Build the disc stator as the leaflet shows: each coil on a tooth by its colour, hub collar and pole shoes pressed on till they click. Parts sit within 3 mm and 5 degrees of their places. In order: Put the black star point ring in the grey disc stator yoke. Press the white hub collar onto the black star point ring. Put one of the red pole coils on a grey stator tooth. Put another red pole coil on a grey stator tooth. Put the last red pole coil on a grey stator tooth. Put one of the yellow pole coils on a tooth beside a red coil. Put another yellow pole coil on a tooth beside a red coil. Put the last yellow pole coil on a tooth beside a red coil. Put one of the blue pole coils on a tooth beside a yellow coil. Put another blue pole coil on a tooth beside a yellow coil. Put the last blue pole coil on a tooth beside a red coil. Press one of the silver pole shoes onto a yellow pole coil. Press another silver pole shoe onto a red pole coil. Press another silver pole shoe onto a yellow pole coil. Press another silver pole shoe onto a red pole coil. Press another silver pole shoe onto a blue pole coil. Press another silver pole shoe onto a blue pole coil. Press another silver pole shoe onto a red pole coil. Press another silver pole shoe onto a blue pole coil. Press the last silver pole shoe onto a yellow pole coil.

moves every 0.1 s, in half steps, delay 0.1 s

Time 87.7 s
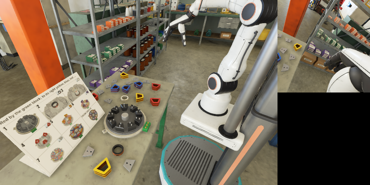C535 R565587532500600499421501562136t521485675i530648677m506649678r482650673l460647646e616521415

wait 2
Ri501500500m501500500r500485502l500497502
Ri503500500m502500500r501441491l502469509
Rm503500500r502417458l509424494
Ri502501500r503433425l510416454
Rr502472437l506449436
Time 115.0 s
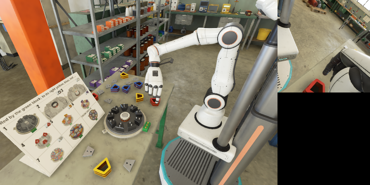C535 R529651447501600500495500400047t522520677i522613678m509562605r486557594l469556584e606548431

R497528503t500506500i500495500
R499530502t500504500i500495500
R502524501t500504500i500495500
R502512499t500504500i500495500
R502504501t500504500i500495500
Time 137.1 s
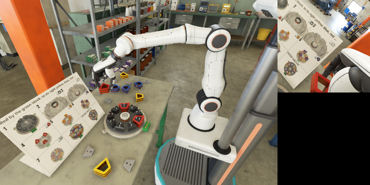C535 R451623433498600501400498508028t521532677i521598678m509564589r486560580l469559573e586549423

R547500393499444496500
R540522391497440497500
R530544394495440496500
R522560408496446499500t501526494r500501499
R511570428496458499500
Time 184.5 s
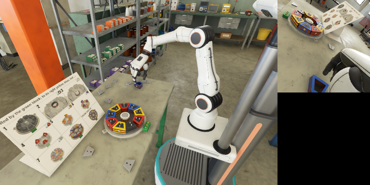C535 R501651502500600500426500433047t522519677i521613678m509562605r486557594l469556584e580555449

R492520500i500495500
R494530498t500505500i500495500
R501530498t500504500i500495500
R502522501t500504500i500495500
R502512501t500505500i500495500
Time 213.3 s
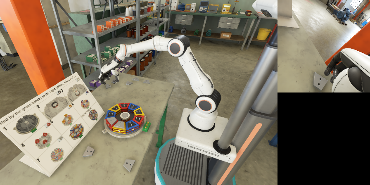C535 R441661503498600500401498483033t522529661i522604662m509562605r486557594l470556585e554569455

hold
hold
R501500496
R499500496
hold
hold
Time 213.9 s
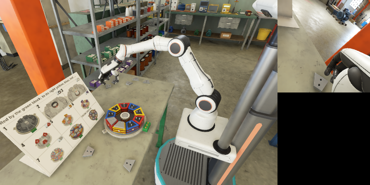C535 R441661502498600500401498483033t522529661i522604662m509562605r486557594l470556585e555568455

hold
R495502494
R490506493499498502500
R494506494
hold
hold
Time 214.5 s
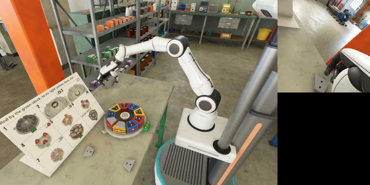C535 R439662501498600500402497482033t522529661i522604662m509562605r486557594l470556585e553569455

hold
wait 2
R500512500t501505494i501495494
R499526502500502500500
R500528500i501496496
R501516498i500497499
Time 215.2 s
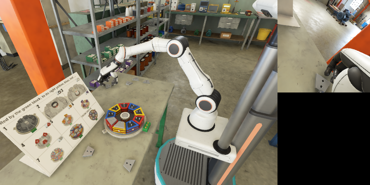C535 R439665501498600500402498483027t523533656i523600657m509562605r486557594l470556585e553570456

R502506499i501495500
R502502501t501501500i501495500
Rt501504500i501495500
Rt501506500i500501500
Rt500503500
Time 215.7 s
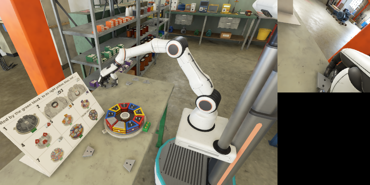C535 R439668501497600500402497483022t524535655i524594656m509562605r486557594l470556585e552570456

Rt501507498i501492497m500500498r500500498l500500498
Rt501514495i503482493m500499495r500500496l500500496
Rt502520493i504477490r500500496l501500496
R502496499t502520492m500500495r500500496l501501496
R501484496t502521492m500500495r500500496l501501496
R502468488500504500500m500500496r500501496
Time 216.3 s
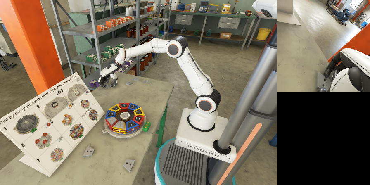C535 R439667501498600500401498483018t524538655i525593656m509561600r486557589l470556580e552570456

R503442461500516500500t502522491m500500496r500501496l500501497
R505424435500526500500m500500496r500501496l500501497
R506422418501530498500i504478490m500500496r499501496l500501497
R506432412501534498500m500501496r499501497l500501497
R506440412499534498500
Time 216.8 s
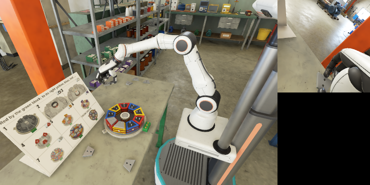C535 R440653489498600499400498500018t524538655i525593656m509561592r486558582l470558575e561561444

R505442414499532496500m500502498r500502498
R505452428501528496500
R503468449501520498500
R502484471501510498500
R502492488
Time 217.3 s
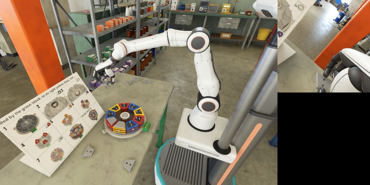C535 R441640468499600500404499529019t524538655i526592657m509564589r486560580l469559573e571553431

hold
hold
R504498501498500499500
hold
hold
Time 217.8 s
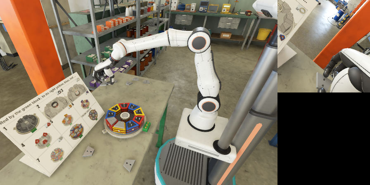C535 R441639467500600500405500530019t524538655i526592657m509564589r486560580l469559573e570553431

hold
hold
R502496501
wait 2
R504498501
hold
B499500500
B490500500
B476500500
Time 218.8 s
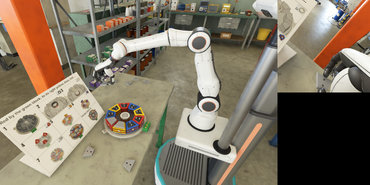C535 R441639467500600499405500530019t524538655i526593657m509564589r486560580l469559573e572553430

B462501500
B455501500
B456501500
B466501500
B481500500
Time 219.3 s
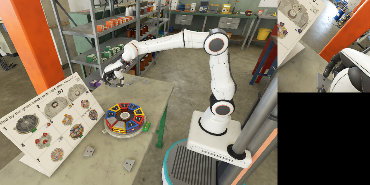C535 R459639459500600500405500530019t524538655i526592657m509564589r486560580l469559573e589553423

R498500501500500500500
hold
hold
Rt503522491i502479490r499501499
hold
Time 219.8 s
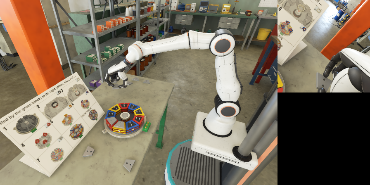C535 R463639457500600500405500530019t524538655i526592657m509564589r486560580l469559573e593553421

hold
R504498489500504500500
R504500474499510502500
R504502451499520502500
R506508433498528501500
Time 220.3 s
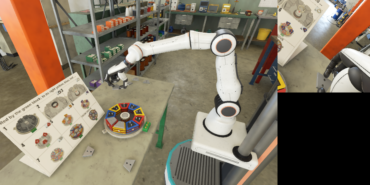C535 R463639454499600499406500533019t525538655i524592657m509564589r485560580l469559573e594553420

R506512418498532501500
R506516412498532501500
R506522412498532501500
R506528412498534501500
R506530433498526501500
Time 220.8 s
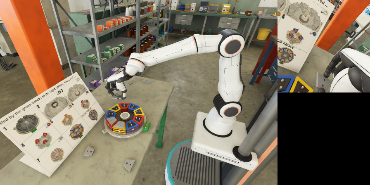C535 R465644430496600497422499562019t525538655i524592657m509564589r485561580l469559573e595552411

R503528461499514502500
R504518487500506500500
R503506497
R502498501498500499500
hold
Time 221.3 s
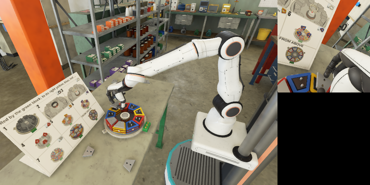C535 R465650423495600498429498570019t525538655i524592657m509564589r485560580l469559573e593553410

hold
hold
hold
R503496503
hold
hold
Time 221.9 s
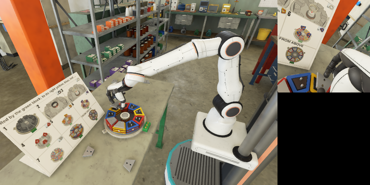C535 R465650423495600497429499570019t525538655i524592657m509564589r485560580l469559573e593553410

R502498501t501522490
R499502498501494498500
R497506495501490496500
R499506498
R500506500500498500500
R502508501
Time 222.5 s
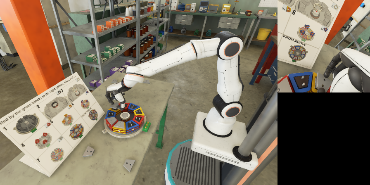C535 R464651422498600497425500567019t525538655i524592657m509564589r485560580l469559573e592553410

R504514501
R504518501
R502522501
R502526501
R504530501
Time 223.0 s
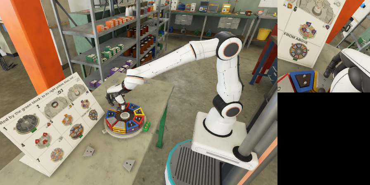C535 R464654422497600498425499566019t524537655i524592656m509564589r485560580l469559573e591553410

R504526501
R504520501
R504506501
R504492501
R504490501
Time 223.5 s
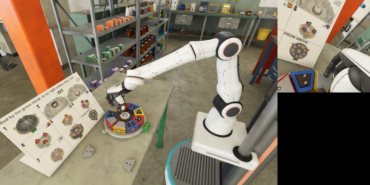C535 R464655422497600498425499566020t524537654i524592656m509564589r485560580l469559573e591553410

hold
hold
Rt501512496i502489495
R504488501t500500499i500499500
R504476501t500499500i500501500
R505466506t500498500i500502500
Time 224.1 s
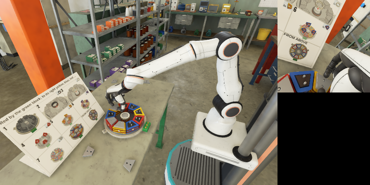C535 R464652422497600497425500566019t524537655i524592657m509564589r485560580l469559573e592553410

R512460529500508500500t499496500i499505500m500500502r500499501l500499501
R520458558501516498500t498492504i498509502m500499508r500500505l500499502
R528470588500524500500t496493506i498510506m500499508r500498505l501497508
R534488607502530501500t496496505m500500509r500498510l501497506
R538500616502532499500m500499508l502497505
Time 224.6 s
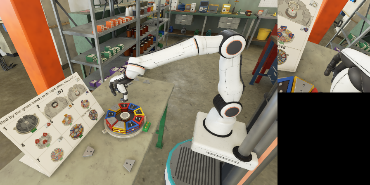C535 R469644437497600498435499576033t521529660i522603661m509563597r485559585l469556578e596552412

R538504616502532499500t499500501m500499506r500499507l501499503
R536508616502532499500m500499504r500500503
R538510616502532499500t502500500m500500502r500500502l501500502
R536512616502532499500l501501502
R538516616503532497500
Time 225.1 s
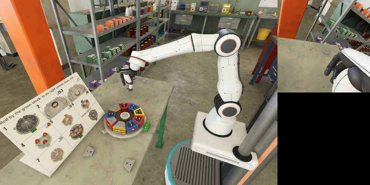C535 R478646469497600499461500592033t521529661i522605663m509562605r486557593l470554583e595552417

R538518616505532497500l500501501
R536518614504532499500
R536520616504534499500l500500501
R536522616503534497500
R534524613503532497500
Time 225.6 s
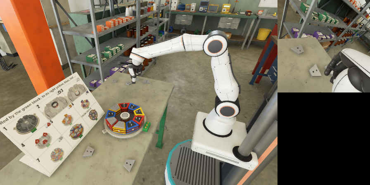C535 R488651500498600501491499600033t521529661i522605663m509562605r486557594l470555584e588556426

R535526611504530499500
R534530602504528499500
R529530588502524499500
R519530560502518499500
R511524533
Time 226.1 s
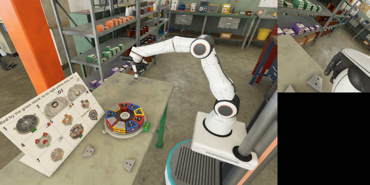C535 R496659529500600501518499598033t521529661i522605663m509562605r486557594l470555585e578565440

R505512512504504499500
hold
hold
hold
hold
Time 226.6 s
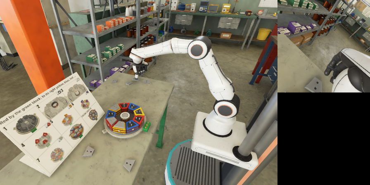C535 R497661531501600503520497598033t521529661i522605663m509562605r486557594l470555585e578566441

hold
R501500498
hold
R501498498
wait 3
R500488500t500498505i499503506
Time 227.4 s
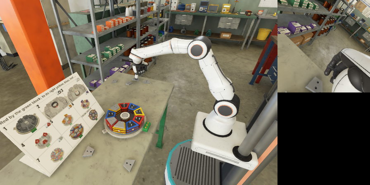C535 R496661530501600503520497598033t521529661i522605663m509562605r486557594l470555585e577566441

R498480501
R492486506
R489498507
R493504504
R498500501499500502500t500498501
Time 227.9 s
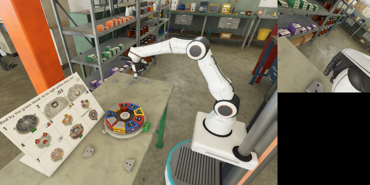C535 R494659532501600503520497598037t522527666i521608669m509562605r486557594l470555585e576567442

hold
Rt500498501
R502500499
R501510498
R500518500
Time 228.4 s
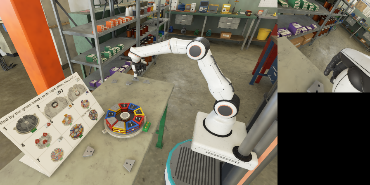C535 R494660532500600503520498598039t522525667i521608669m509562605r486557594l470555585e576567442

R500520500501498498500
R501516502
R505508516500500500500
R510500530
R505498510
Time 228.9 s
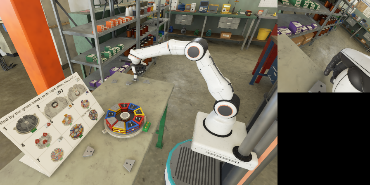C535 R494663534501600502519497598039t521524667i521608669m509562605r486557594l470555585e575569443

R501496482t500501500
R501494477
hold
hold
hold
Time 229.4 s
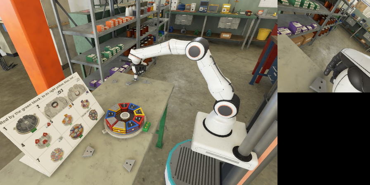C535 R495663532501600503519497598038t522525667i521608669m509562605r486557594l470555585e576568443

R501504498500498500500t501505491i502495491
R501508496
R503512497500498500500t501504491i501496491
R502512499t501504495i501496496
R502512501i501496498
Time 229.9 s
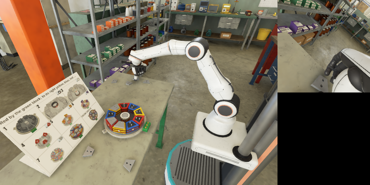C535 R495665532501600503518497598029t523531657i523601658m509562605r486557594l470555585e575568443

R500510500t501503498i501496499
R500508500i501494499
Rt500502500
R502500499t501505500i499500500
Rt501505500
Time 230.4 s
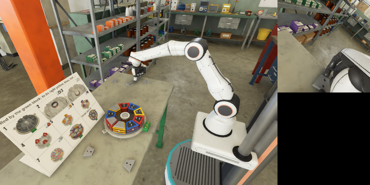C535 R494668532501600503518497598022t523535654i524594656m509562605r486557594l470555585e575569443

Rt500503499i500497499
Rt500509497i502487496m500500496r500500497l501501497
Rt501517494i504479492m500499495r500500496l501501496
Rt502520493i504479491m500500495r500500496
R502496499t502522492i504479490m500500495r500500496l501501496
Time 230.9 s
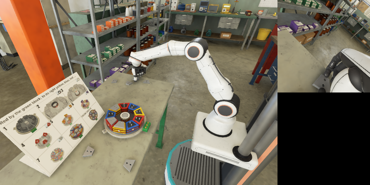C535 R495668532501600503518497598018t524538654i525593656m509561601r486557590l470556581e575569443

R501486496m500500496r500500496
R502470486500496500500i503479490m500500496r500501496l501501497
R503454457499488502500m500500496r500501496l500501497
R503446428499480502500m500500496r500501496l500501497
R503448403502472501500m500500496r500501496l500501497
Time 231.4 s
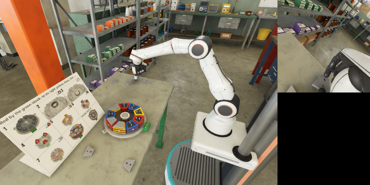C535 R495661526500600502512498599018t524538655i524593656m509562594r486558584l470558576e578565440

R503456386500466500500
R505466380498466501500m500501497r500501497l500501498
R505472380498466501500
R506478378498464501500m500502498r499502498
R506480378498464501500
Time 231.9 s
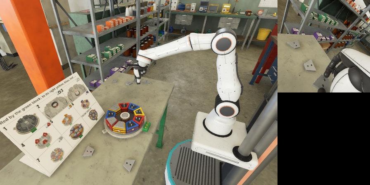C535 R496651494498600503480496598018t524538655i524593656m509563589r486559580l469559573e596553423

R504482378496464501500
R504484378496464501500
R504486378496464501500
R504488378494464500500
R504490378494464500500
